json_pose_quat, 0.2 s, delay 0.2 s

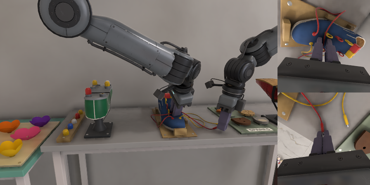R 293 -161 27, 11 11 -99, 71 -71 0, 6. L 349 -1 72, 54 0 -84, 82 21 53, 12. Base. Camera -310 172 311, 97 -5 -24, -6 -100 -2
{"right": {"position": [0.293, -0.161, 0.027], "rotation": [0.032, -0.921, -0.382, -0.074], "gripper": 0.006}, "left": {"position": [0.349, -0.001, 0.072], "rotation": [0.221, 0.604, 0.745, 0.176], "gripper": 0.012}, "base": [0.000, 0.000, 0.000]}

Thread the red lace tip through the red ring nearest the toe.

{"right": {"position": [0.293, -0.161, 0.025], "gripper": 0.032}, "left": {"position": [0.349, 0.000, 0.071], "rotation": [0.221, 0.604, 0.745, 0.177]}}
